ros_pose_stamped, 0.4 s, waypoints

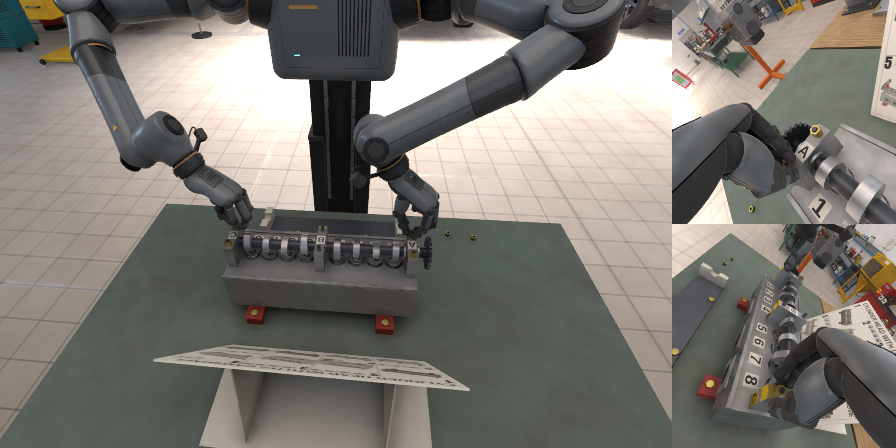R 388 -197 195, 1 1 -100, 31 95 1, 21, tips 17 28 124, 25 65 124, 6 65 124, -13 40 67. L 391 193 193, 0 1 -100, -33 -94 0, 3, tips 19 -36 123, 24 -56 125, 6 -55 124, -13 -40 61. Base. Camera 912 87 704, -72 -8 -69, -9 100 -2
right_pose: {position: {x: 0.3879, y: -0.1972, z: 0.1953}, orientation: {x: 0.156, y: 0.988, z: 0.004, w: 0.006}}
right_gripper: {position: 0.0213}
right_thumb: {thumb_x: 0.0168, thumb_y: 0.0276, thumb_z: 0.1236}
right_index: {index_x: 0.0252, index_y: 0.0655, index_z: 0.1245}
right_middle: {middle_x: 0.0056, middle_y: 0.0654, middle_z: 0.1245}
right_ring: {ring_x: -0.0131, ring_y: 0.0401, ring_z: 0.0669}
left_pose: {position: {x: 0.3912, y: 0.1929, z: 0.1934}, orientation: {x: -0.986, y: 0.168, z: 0.002, w: 0.003}}
left_gripper: {position: 0.0028}
left_thumb: {thumb_x: 0.0194, thumb_y: -0.0363, thumb_z: 0.1233}
left_index: {index_x: 0.0243, index_y: -0.0559, index_z: 0.1250}
left_middle: {middle_x: 0.0056, middle_y: -0.0553, middle_z: 0.1237}
left_ring: {ring_x: -0.0132, ring_y: -0.0404, ring_z: 0.0607}
base: {forward: 0.0000, left: 0.0000, turn_left: 0.000}

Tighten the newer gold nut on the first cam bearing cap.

right_pose: {position: {x: 0.3883, y: -0.1968, z: 0.1950}, orientation: {x: 0.156, y: 0.988, z: 0.003, w: 0.006}}
right_gripper: {position: 0.0209}
right_thumb: {thumb_x: 0.0167, thumb_y: 0.0277, thumb_z: 0.1236}
right_index: {index_x: 0.0247, index_y: 0.0654, index_z: 0.1245}
right_middle: {middle_x: 0.0056, middle_y: 0.0652, middle_z: 0.1244}
right_ring: {ring_x: -0.0132, ring_y: 0.0400, ring_z: 0.0664}
left_pose: {position: {x: 0.3910, y: 0.1923, z: 0.1934}, orientation: {x: -0.907, y: 0.421, z: 0.003, w: 0.000}}
left_gripper: {position: 0.0000}
left_thumb: {thumb_x: 0.0176, thumb_y: -0.0606, thumb_z: 0.1133}
left_index: {index_x: 0.0234, index_y: -0.0409, index_z: 0.1192}
left_middle: {middle_x: 0.0056, middle_y: -0.0474, middle_z: 0.1191}
left_ring: {ring_x: -0.0133, ring_y: -0.0414, ring_z: 0.0578}
base: {forward: 0.0001, left: 0.0000, turn_left: 0.001}
